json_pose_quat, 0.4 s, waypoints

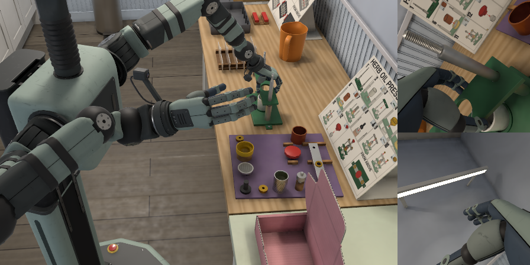R 475 -134 604, 70 70 11, 61 -67 42, 81, tips 13 -10 103, 18 89 104, 3 90 105, -11 90 102. L 470 592 111, -2 10 -99, -94 -35 -2, 52, tips 13 -6 105, 20 -71 105, 5 -71 105, -8 -36 47. Base. Camera 584 -730 1032, -21 73 -65, 96 27 -1
{"right": {"position": [0.475, -0.134, 0.604], "rotation": [0.128, -0.548, -0.383, -0.733], "gripper": 0.081, "thumb": [0.013, -0.010, 0.103], "index": [0.018, 0.089, 0.104], "middle": [0.003, 0.090, 0.105], "ring": [-0.011, 0.090, 0.102]}, "left": {"position": [0.470, 0.592, 0.111], "rotation": [0.036, -0.819, 0.571, 0.039], "gripper": 0.052, "thumb": [0.013, -0.006, 0.105], "index": [0.020, -0.071, 0.105], "middle": [0.005, -0.071, 0.105], "ring": [-0.008, -0.036, 0.047]}, "base": [0.000, 0.000, 0.000]}

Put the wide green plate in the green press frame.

{"right": {"rotation": [0.128, -0.547, -0.383, -0.733]}, "left": {"position": [0.470, 0.591, 0.096], "rotation": [0.037, -0.819, 0.571, 0.039], "gripper": 0.038, "thumb": [0.015, -0.040, 0.097], "index": [0.019, -0.054, 0.103], "middle": [0.005, -0.055, 0.102]}}
